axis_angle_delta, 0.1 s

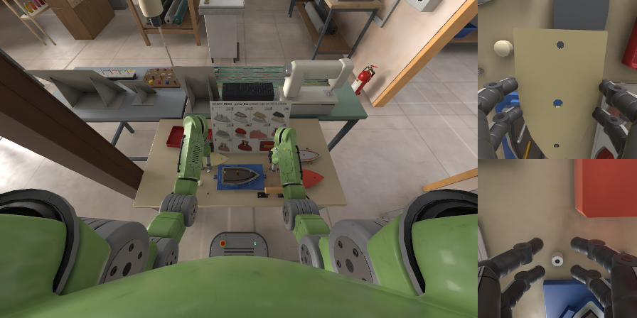R 507 -195 41, 0 0 -100, -100 -1 0, 30, tips 19 -23 147, 18 23 147, -18 23 146, -18 -23 146. L 511 163 104, -1 -1 -100, 100 1 -1, 88, tips 18 53 147, 18 -51 147, -18 -49 147, -18 51 147. Base. Head 0 60. Camera 100 0 823, 50 0 -87, 0 -100 0

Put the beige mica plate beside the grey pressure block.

right position: 0.0 0.0 0.0; gripper: 3.0; thumb: 0.0 0.0 0.0; index: 0.0 0.0 0.0; middle: 0.0 -0.1 0.0; ring: 0.0 0.0 0.0
left position: 1.8 4.7 -1.7; rotation: 0.88 -0.46 0.12 0.5; gripper: 7.3; thumb: 0.0 -0.9 0.1; index: 0.0 1.6 0.0; middle: 0.0 1.4 0.0; ring: 0.0 -1.7 0.0
base: 0.0 0.0 0.0
head: 0.0 -0.1
